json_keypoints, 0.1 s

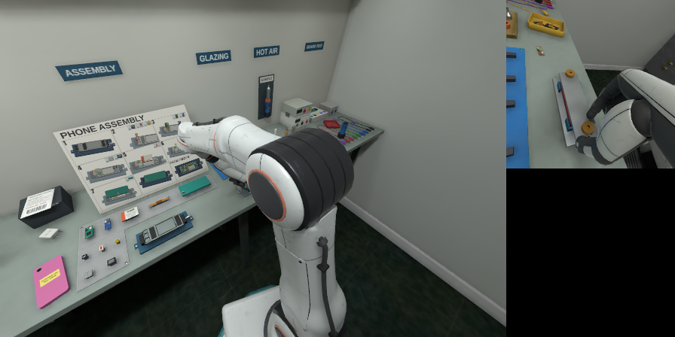R 546 21 53, 19 -7 -98, -35 -94 0, 22, tips 21 36 176, 22 95 178, 9 62 96, -14 58 86, -31 56 79. Camera 22 132 580, 73 -22 -65, -29 -96 0
{"arm": {"points": [523.7, 29.6, 170.4, 553.5, 40.4, 52.7, 538.9, 1.1, 52.9], "thumb": [21.4, 35.7, 176.5], "index": [21.7, 95.5, 177.9], "middle": [9.1, 62.3, 96.4], "ring": [-13.5, 58.3, 86.3], "little": [-31.4, 56.4, 79.3]}}

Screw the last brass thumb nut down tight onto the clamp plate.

{"arm": {"points": [522.0, 30.4, 175.7, 551.5, 41.6, 58.0, 536.5, 1.7, 58.2], "thumb": [21.5, 35.6, 176.3], "index": [21.9, 97.5, 177.9], "middle": [9.1, 62.2, 104.4], "ring": [-14.4, 55.3, 91.3], "little": [-31.1, 56.3, 81.3]}}
